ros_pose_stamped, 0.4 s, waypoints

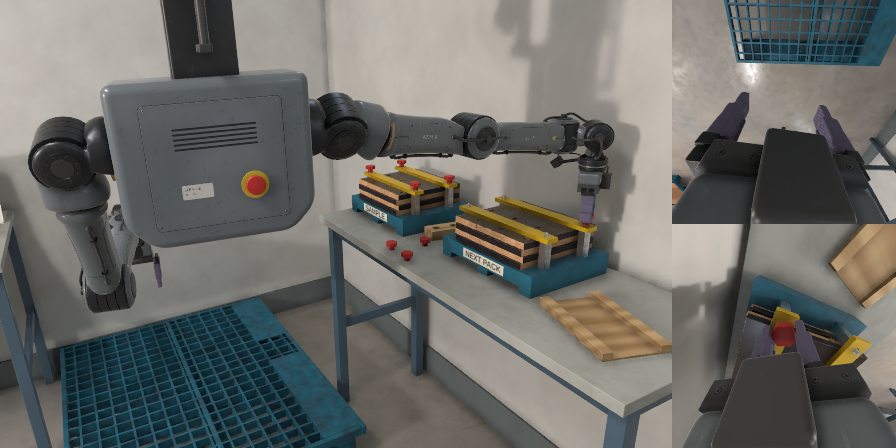R 92 -926 1022, 0 1 -100, -67 74 1, 32. L 525 213 848, 0 0 -100, 0 -100 0, 94. Base. Camera -973 68 1501, 90 -27 -34, -30 -95 -5
right_pose: {position: {x: 0.0917, y: -0.9257, z: 1.0221}, orientation: {x: 0.360, y: -0.933, z: -0.003, w: 0.001}}
right_gripper: {position: 0.0318}
left_pose: {position: {x: 0.5246, y: 0.2127, z: 0.8476}, orientation: {x: 1.000, y: 0.000, z: 0.000, w: 0.000}}
left_gripper: {position: 0.0940}
base: {forward: 0.0000, left: 0.0000, turn_left: 0.000}

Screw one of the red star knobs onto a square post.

right_pose: {position: {x: 0.0927, y: -0.9262, z: 1.0200}, orientation: {x: -0.068, y: -0.998, z: 0.003, w: 0.000}}
right_gripper: {position: 0.0221}
left_pose: {position: {x: 0.5246, y: 0.2135, z: 0.8474}, orientation: {x: 1.000, y: 0.000, z: 0.000, w: 0.000}}
base: {forward: 0.0005, left: 0.0001, turn_left: 0.000}
